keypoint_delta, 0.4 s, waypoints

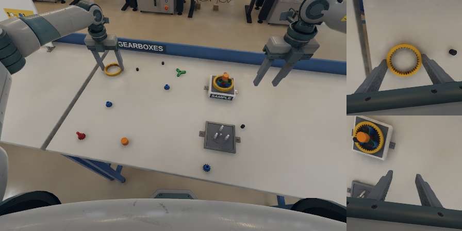R 350 428 422, 0 100 0, 100 0 -2, 60. L -315 547 641, 0 100 0, 100 0 -2, 89. Base. Camera 566, 0 84 54, 100 0 0

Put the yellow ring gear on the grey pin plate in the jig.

R500500500500500500500500500 L519437485491501501508501499
